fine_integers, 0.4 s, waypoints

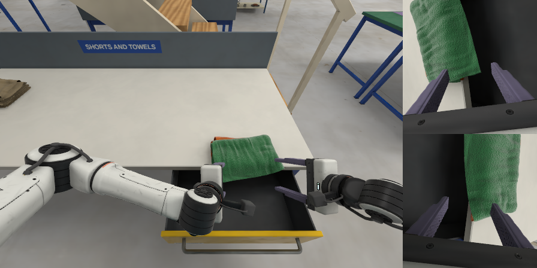R 402 -265 850, 58 29 -76, 80 -2 60, 84. L 387 -66 849, 59 -27 -76, -79 -1 -61, 84. Base. Head 0 49. Camera 148 0 1355, 65 0 -76, 0 -100 0
40224,-26461,85025,18530,20097,9402,8406,38652,-6551,84870,-18433,20005,-9244,8411,0,0,0,-5,8604

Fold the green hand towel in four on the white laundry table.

41661,-25050,83845,17506,18700,8895,8006,39054,-7997,83258,-17579,18618,-8608,8011,8,3,1,-6,8607
